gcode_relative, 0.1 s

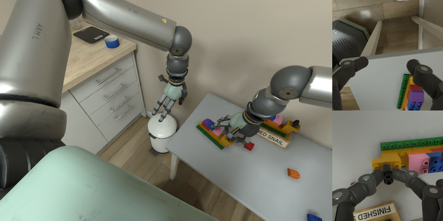R 475 -97 99, 3 7 -100, 43 90 8, 8, tips 0 -14 144, 23 77 145, 0 12 145, -23 78 145. L 512 169 117, 0 -1 -100, 91 -41 0, 53, tips 0 36 145, 23 -102 129, 0 -34 146, -23 -103 129. Base. Camera 123 32 624, 55 26 -80, 42 -91 0

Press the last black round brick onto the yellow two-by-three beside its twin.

T1 G91 G1 X0.1 Y-0.2 Z-1.6 A0.0 B0.0 C0.0 S0.0
T2 G91 G1 X0.0 Y0.0 Z0.0 A0.0 B0.0 C0.0 S53.9
